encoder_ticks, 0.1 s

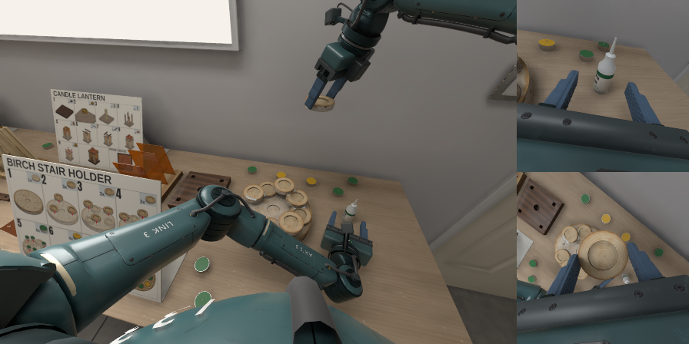R joints 118 15 -108 62 -60 73 -6, 598 -38 359, 23 28 -93, 76 -65 0, 69. L joints 62 -12 -117 75 -13 -80 -66, 479 -175 55, 94 -25 -23, -26 -97 0, 70. Torso joints 428. Base. Head 12 42. Camera 111 17 542, 72 15 -67, 20 -98 0
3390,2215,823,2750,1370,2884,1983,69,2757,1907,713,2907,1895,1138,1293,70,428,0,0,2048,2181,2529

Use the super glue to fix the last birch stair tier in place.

3390,2215,823,2750,1370,2884,1982,55,2757,1901,715,2890,1897,1151,1294,70,428,0,0,2048,2182,2529
